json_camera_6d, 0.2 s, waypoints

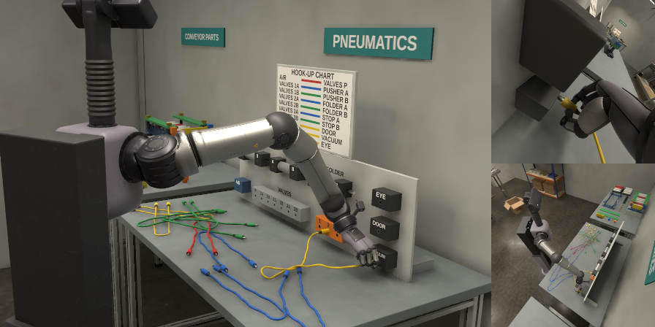R 327 274 1500, 25 91 33, 43 20 -88, 3, tips 15 27 89, 15 48 92, 6 38 52, -8 36 47. Base. Camera 1488, 1 -97 -23
{"arm": {"position": [0.327, 0.274, 1.500], "rotation": [0.869, -0.362, 0.339, 0.427, 0.199, -0.882], "gripper": 0.003, "thumb": [0.015, 0.027, 0.089], "index": [0.015, 0.048, 0.092], "middle": [0.006, 0.038, 0.052], "ring": [-0.008, 0.036, 0.047]}, "base": [0.000, 0.000, 0.000]}

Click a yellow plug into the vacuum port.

{"arm": {"position": [0.328, 0.273, 1.501], "rotation": [0.868, -0.364, 0.338, 0.428, 0.201, -0.881], "gripper": 0.000, "thumb": [0.018, 0.046, 0.080], "index": [0.019, 0.030, 0.079], "middle": [0.006, 0.038, 0.051], "ring": [-0.008, 0.037, 0.046]}, "base": [0.000, 0.000, 0.000]}
